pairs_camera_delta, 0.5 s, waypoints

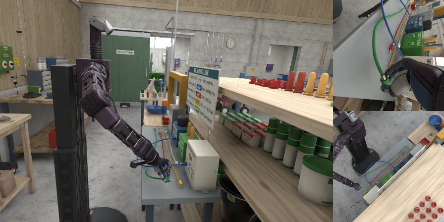R -2 309 907, 48 88 -7, 27 -7 96, 14, tips 13 25 104, 21 51 106, 6 51 105, -8 35 47, -18 35 43. Base. Camera 1431, 6 -97 -24

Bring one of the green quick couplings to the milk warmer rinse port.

position x=+34 y=-5 z=+20 rotation rx=-3.3 ry=-21.7 rz=-3.1 grip=-14 thumb thumb_x=+1 thumb_y=+15 thumb_z=-5 index index_x=-2 index_y=-10 index_z=-3 middle middle_x=+0 middle_y=-7 middle_z=-3 ring ring_x=+0 ring_y=+0 ring_z=+0 little little_x=+1 little_y=-1 little_z=+1
